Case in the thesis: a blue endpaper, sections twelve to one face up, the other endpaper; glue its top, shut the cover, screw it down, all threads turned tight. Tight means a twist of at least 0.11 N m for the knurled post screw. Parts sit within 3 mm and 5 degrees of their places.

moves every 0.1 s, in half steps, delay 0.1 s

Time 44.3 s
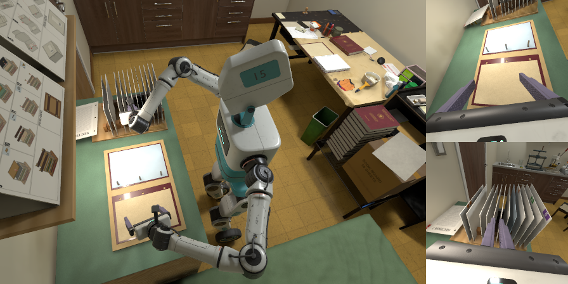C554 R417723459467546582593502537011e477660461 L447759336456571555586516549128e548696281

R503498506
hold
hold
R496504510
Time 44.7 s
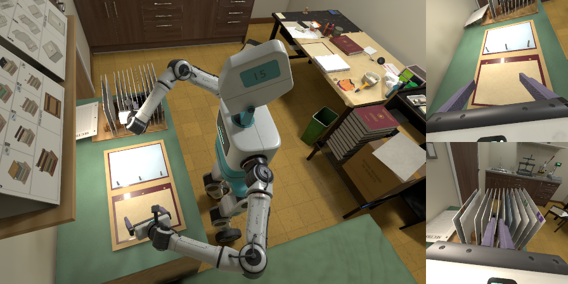C554 R418722462471542586595500532011e477661459 L447759336456571555586516549128e548696281

R492508520
R489514528499502499500
R489516531
R489516534500500500500
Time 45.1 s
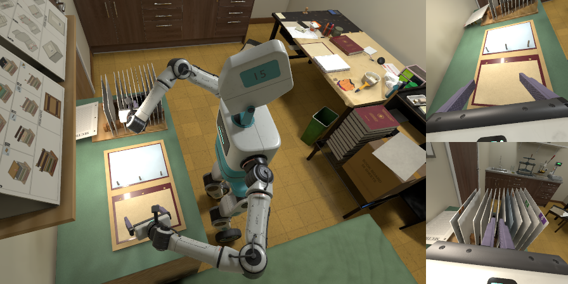C554 R417723465472543586595500531011e476661462 L447759336456571555586516548128e548696281

R489516534
R489514528
R493512521e500498508
R497506511
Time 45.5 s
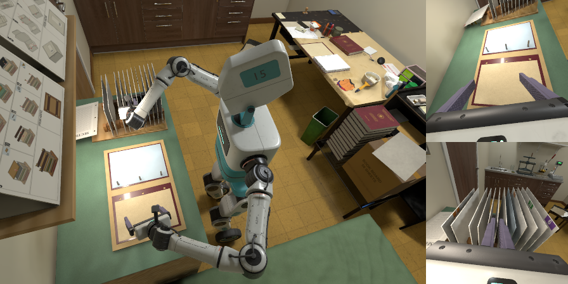C554 R414727473472543586595500531011e475662466 L447759336456571555586516548128e548696281

hold
hold
R500500500500500500496
hold
R500500500500500500496
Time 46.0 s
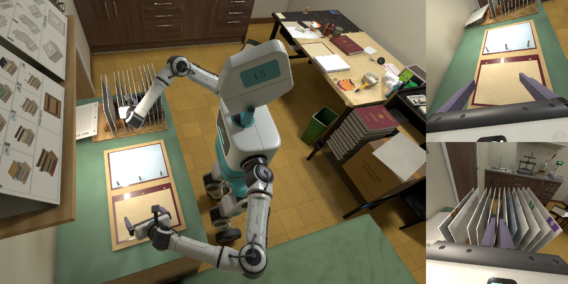C554 R414728474472543586595500531011e475662466 L447759336456571555586516549128e548696281

hold
R500500500500500500497
hold
hold
hold
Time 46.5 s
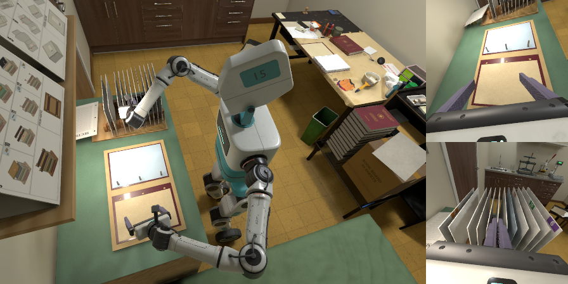C554 R414728474472543586595500531002e475662466 L447759336456571555586516549128e548696281

hold
hold
R500482500504500501500
R500460500507500501500
R500440500510500504500
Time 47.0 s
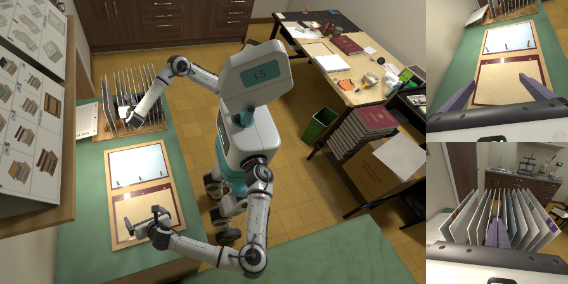C554 R414725474471541587595500531002e475661466 L447759336456571555586516548128e548696281

R500428500514500506500
R499414501513500504500
R499404501507500501500
R501396501503500503500
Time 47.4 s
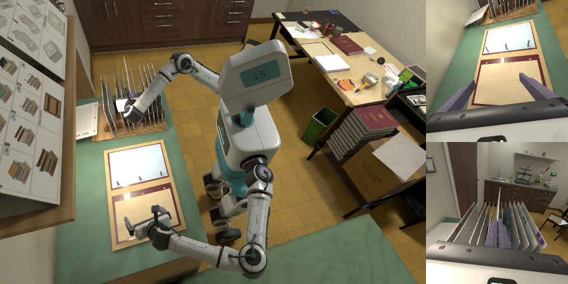C554 R414708474471534589595500531002e479656465 L447759336456571555586515549128e548696281

R501394501
R500392500
R499390499
R500390500500500500500
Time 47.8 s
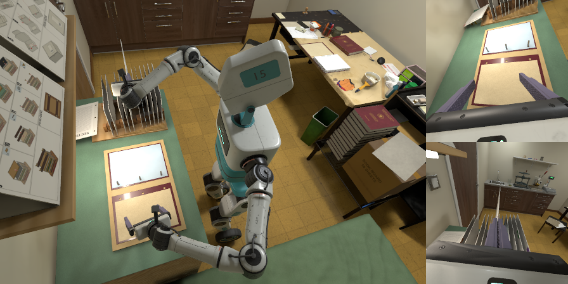C554 R414685474471534589595500531002e485649466 L447759336456571555586516548128e548696281

R501394499
R500404494494494503500
R498416487484488504500
R501432479473482507500
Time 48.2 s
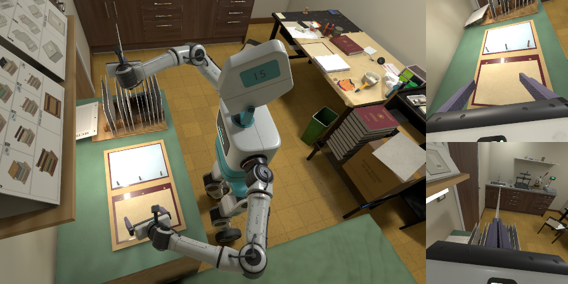C554 R414663473468538587594502534002e491644465 L447759336456571555586515549128e548696281

R503450472465476510500
R501462465460472509500e537470539
R501470462462472507500
R503476466470476505500
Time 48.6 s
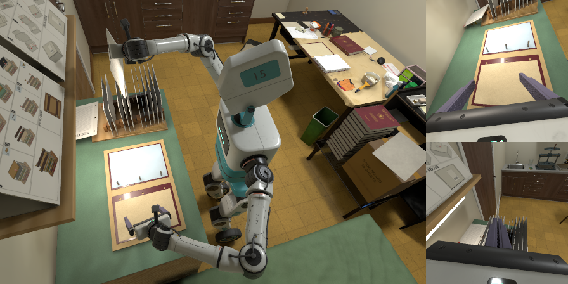C554 R414653466451557565586519548002e498638471 L447759336456571555586516548128e548696281

R501484473479480504500
R501492484489490503500
hold
hold
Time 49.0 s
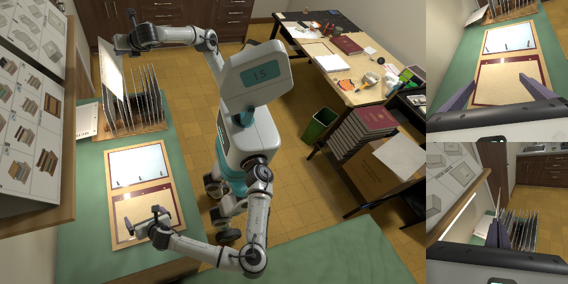C554 R415650462442564550579529554002e502636478 L447759336456571555586516548128e548696281

hold
hold
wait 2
R499500501
hold
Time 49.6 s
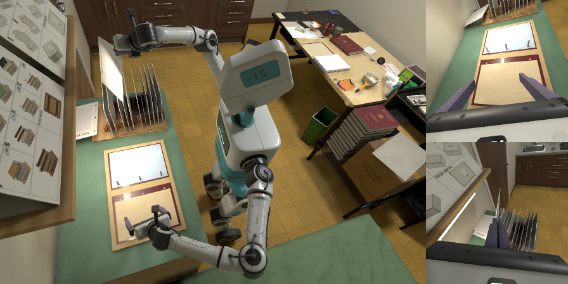C554 R415650462443564551579528554002e501636477 L447759336456571555586516549128e548696281

hold
hold
B500500499
B500500489
B500500473
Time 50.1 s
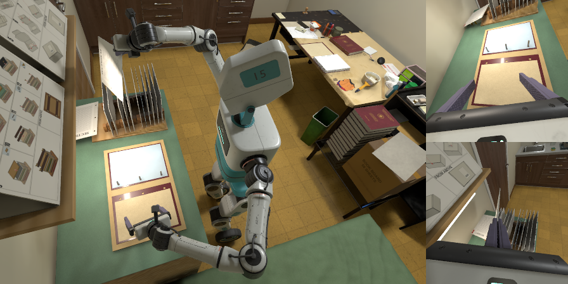C554 R415650462443564551579528554002e501636477 L447759336456571555586516548128e548696281

R501498504 L499500504 B500500456
R500500506 B500500445
B500500442
L500500500 B500500447
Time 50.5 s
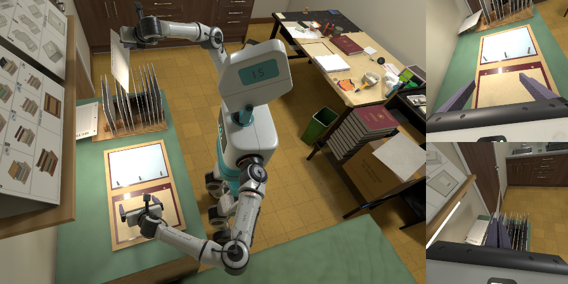C554 R421650480449564558585528544002e509636485 L438759351463571560591515538128e532696284

R501498499 B500500458
B500500475
R500498497 L500500497
R499498493 L501500496
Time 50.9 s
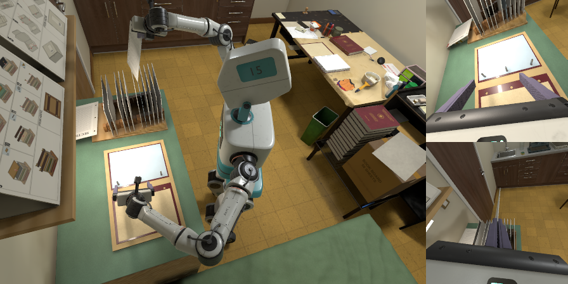C554 R430650498457564563590528533002e518636492 L430759368471571564595515526128e514696289

L501500496
hold
hold
hold
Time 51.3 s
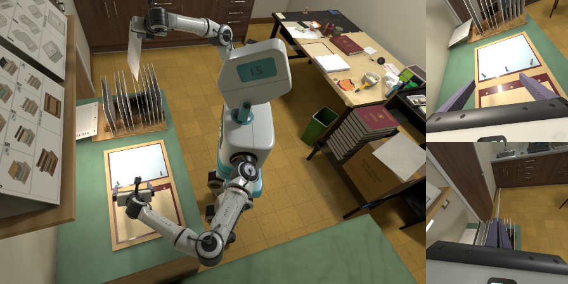C554 R430650497457564564590528533002e518636491 L431759367471571564595516526128e515696289

hold
R480508517499492507500
R458520537499484516500e504516574
R442534550495474523500e502534612
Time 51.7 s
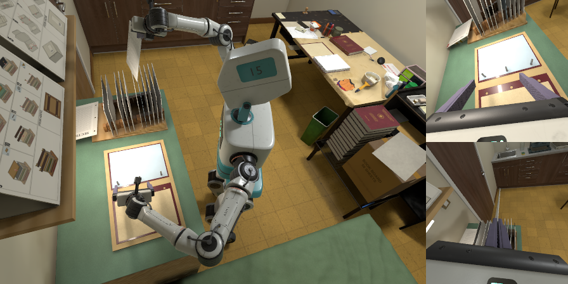C554 R428650498454563562589530535002e518636494 L431759367471571564595515526128e515696289

R435544543490466527500e507548624
R442550519489460526500
R453552493488458524500
R467552468485456521500
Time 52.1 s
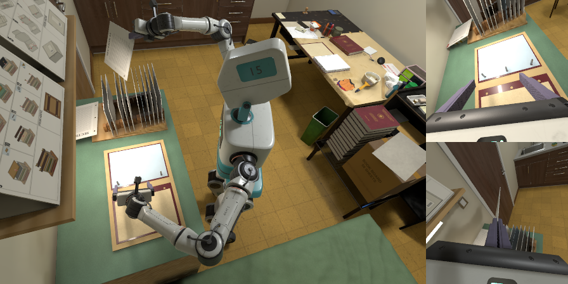C554 R415660507430555545571548552002e521645519 L431759368471571564595516526128e515696289

R480552452485456519500
R495550439483456517500
R506546428482456519500
R520542419480456517500e526560551
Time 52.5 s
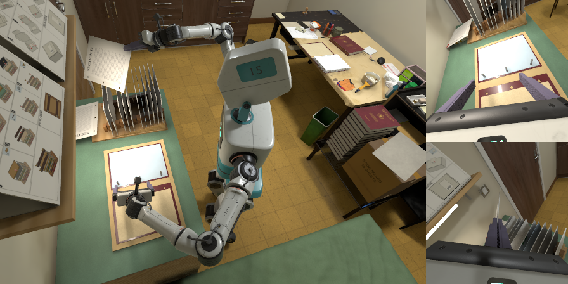C554 R410671497412546511542564565002e526659536 L431759368471571564595515526128e515696289

R532542413480456514500e526556542
R544538409482456513500e523558539
R554534408480454514500e520560534
R563530407480456514500e523558531
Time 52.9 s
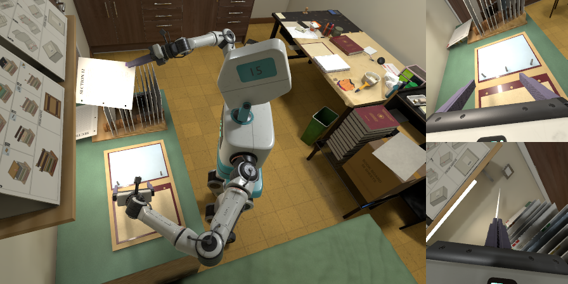C554 R417681479409534475511577563002e531672546 L431759368471571564595516526128e515697289

R570528412479456513500e524550524
R577528416477458512500e524548521
R581526420476458510500e520544517
R586528424475460509500e517542514
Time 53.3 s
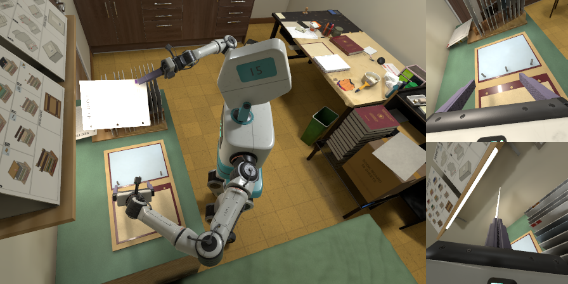C554 R432687459421518442484586549002e537684552 L431759368471571564595515526128e515697289

R583528433472462509500e510544510
R559528454477474506500e500546508
R528526477483486500500e496542504
R518526484484490499500e494538503
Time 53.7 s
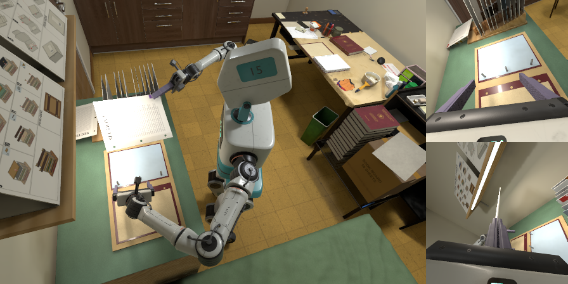C554 R448693445439501421468591526002e539694555 L431759368471571564595516526128e515696289

R515524487486492500500
R514524489486492500500
R507540490483494497500
R489572494482500493500
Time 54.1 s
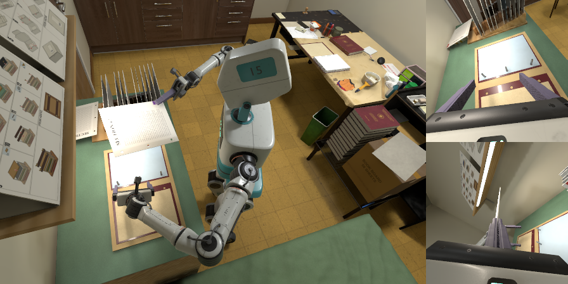C554 R452699442444492417467593513002e538700555 L431759368471571564595516526128e515696289

R472596500483506489500
R466604503490508487500
R469606503497510486500
R472606503500512486500e464526485
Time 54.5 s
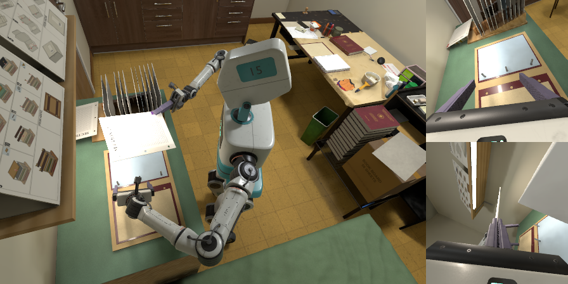C554 R447718441441486420473596503002e531707553 L431759368471571564595516526128e515696289

R476608502500512486500
R479610499503512486500
R484612499506512486500
R493610499506510486500
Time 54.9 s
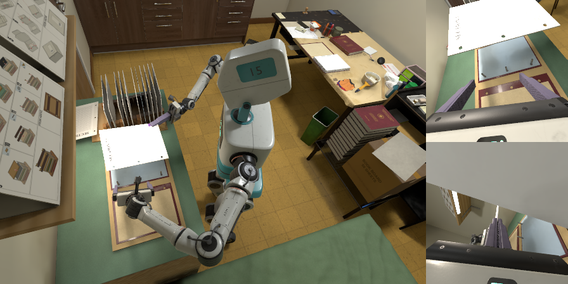C554 R442742442433494426484599506002e523714549 L431759368471571564595516526128e515697289

R499600496507508487500e477532480
R500582497506506489500e479522482
R500554497504504493500
R501524499
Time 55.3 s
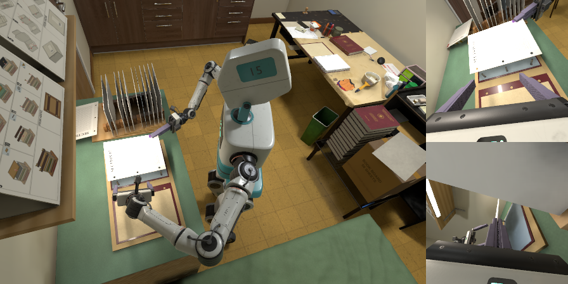C554 R440764441428504431495599511002e518722545 L431759368471571564595516526128e515696289

hold
hold
hold
hold
hold
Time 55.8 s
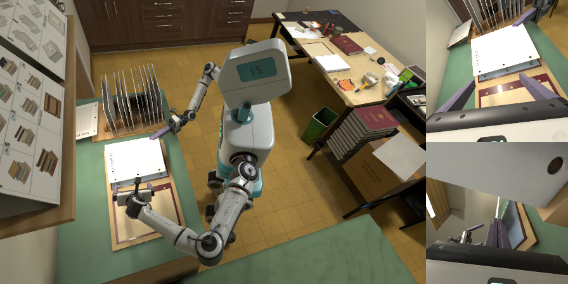C554 R441767441427506431496599512002e518723544 L431759368471571564595516526128e515696289

R499496499
R499496499496500501500
R500498497
hold
hold
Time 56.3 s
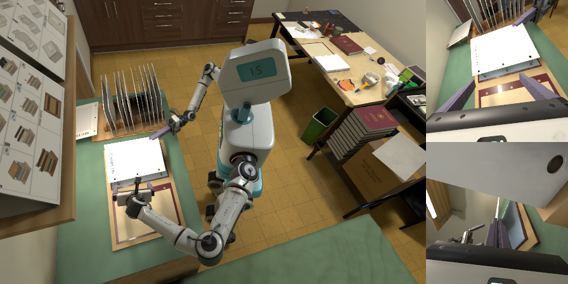C554 R440767441427505431496599511002e518723544 L431759368471571564595516526128e515696289

R507508496
R514516494
R511514494500498500500
R504506499
R500504500
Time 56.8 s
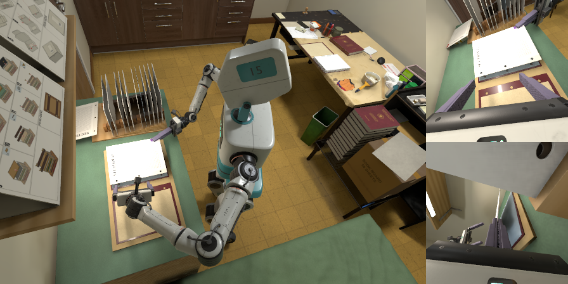C554 R442769440428505431496599511002e517724544 L431759368471571564595516526128e515696289

R500504500
R500504500
R499502501
hold
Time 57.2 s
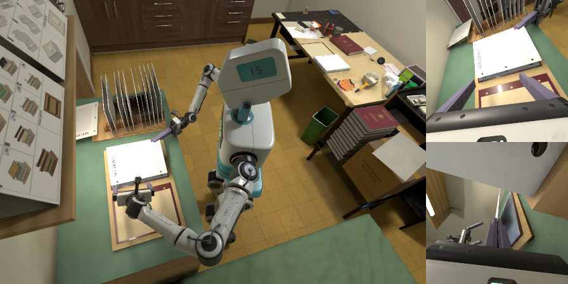C554 R442770440428505431496599512002e517725543 L431759368471571564595516526128e515696289

R499500499
hold
R501500499
R503500500
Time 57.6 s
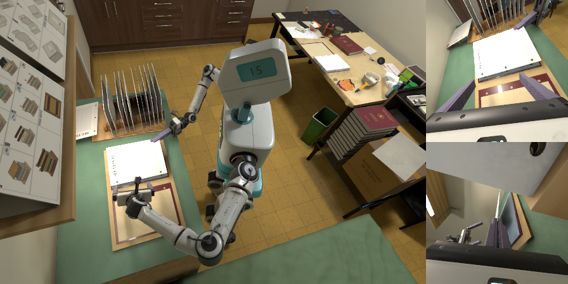C554 R442771440428505431496599512002e517725543 L431759368471571564595516526128e515696289

hold
R501502501
R500504500
hold
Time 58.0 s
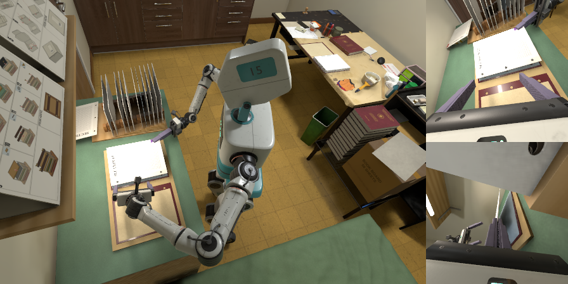C554 R442771440428505431496599512002e517725543 L431759368471571564595516526128e515696289

R500500500
hold
hold
R500502497511500506500
R503506494521500507540
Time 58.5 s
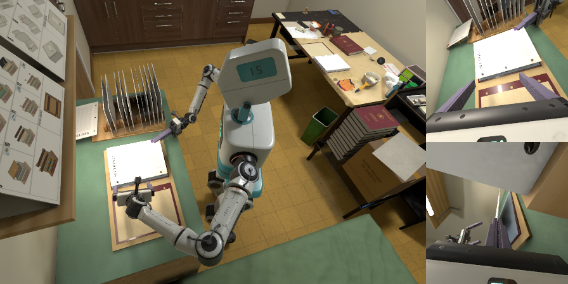C554 R442772440428506431496599513002e517725543 L431759368471571564595516526128e515696289

R503504494514500506540
R501500499503500503540
R500502500500500500540
R500500500500500500540
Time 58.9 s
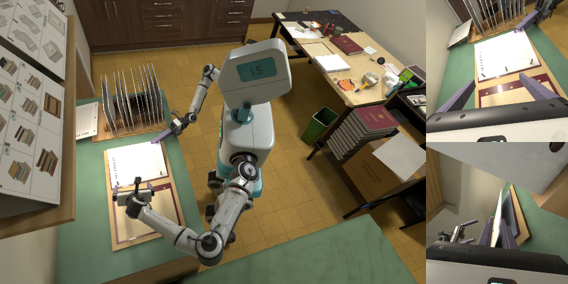C554 R443772439428510432493597522032e517725543 L431759368471571564595516526128e515696289

R500498500499500501526
hold
R500500500500500500500
hold
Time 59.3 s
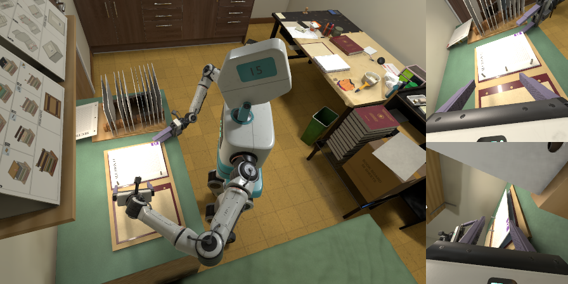C554 R443772439428509432493597521068e517725543 L431759368471571564595516526128e515696289

hold
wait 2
R511500514
R523500528
R530500535
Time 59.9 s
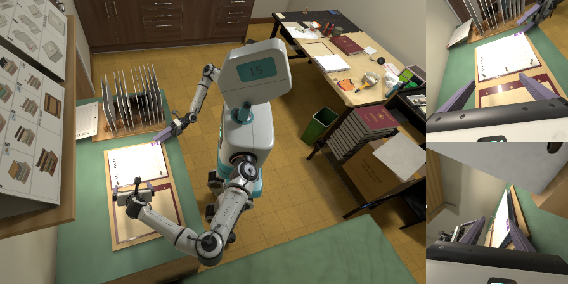C554 R444772440428510432493597522068e518725544 L431759367471571564595515526128e515696289

R530498532
R531490534
R530476527497498506492
R514450486489496520500e496500499
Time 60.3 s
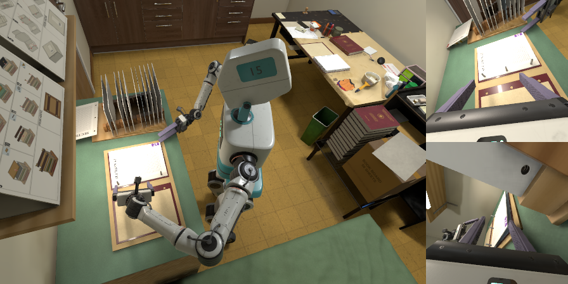C554 R450771448427510432493597522068e526721549 L431759368471571564595515526128e515696289

R497428441480494531500e455522475
R491414424478494537500
R501406428475496540500
R509400436472498540492
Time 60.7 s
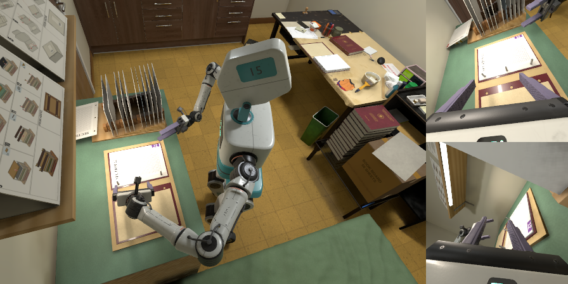C554 R451757439430487429472596510060e521725545 L431759367471571564595515526128e515696289

R515398442468500538500
R519398452466502537492e454540447
R525396463466504537500e457536444
R531396474466508537492e466536444
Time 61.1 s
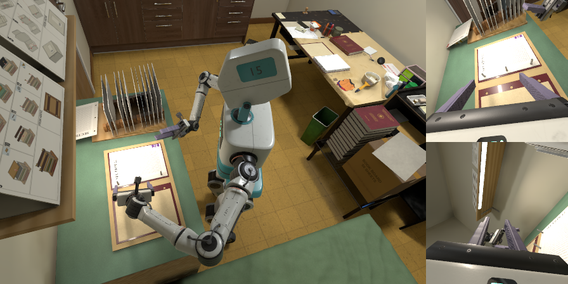C554 R454735426440452436445583489044e511734535 L431759368471571564595516526128e515696289

R535400487464510534500e470536442
R538402498462512533492
R540408505464514531500
R541412515464518531492
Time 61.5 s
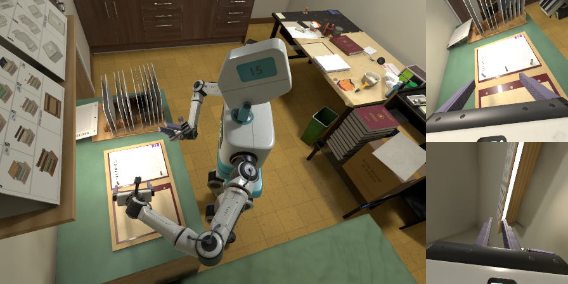C554 R461712423453423457424560475028e504742522 L431759368471571564595516526128e515696289

R541418524462520530500
R541424529462522527492e478518442
R543430536463524523500e481512445
R543436542463528520500e487512448
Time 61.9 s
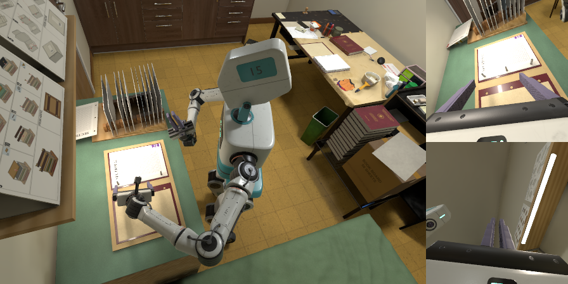C554 R471694427469406488409533474012e499748510 L431759368471571564595516526128e515697289

R541444546463530520500e488512449
R540448548465532516500e488508452
R540452548465534513500
R539456549466538512500
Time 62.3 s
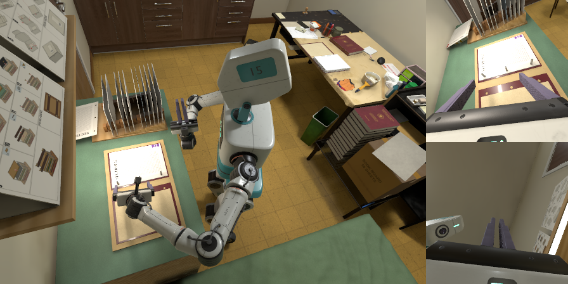C554 R480681437484403519402514490012e496750499 L431759368471571564595515526128e515696289

R537460548469540509500e498512459
R534460548470540505500e507518459
R533462546472540500500
R529464545472542497500
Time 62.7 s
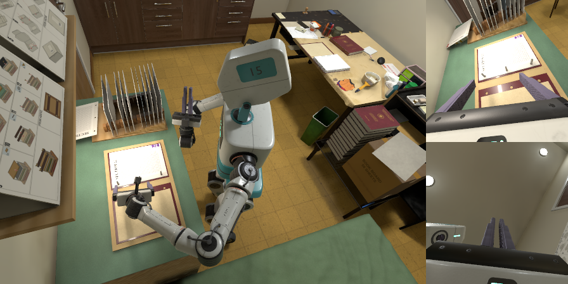C554 R488671448500411545402509517012e496752489 L431759368471571564595515526128e515697289

R526466542473542496500
R520470534480534495500
R514476525486524494500
R507488513491514497500
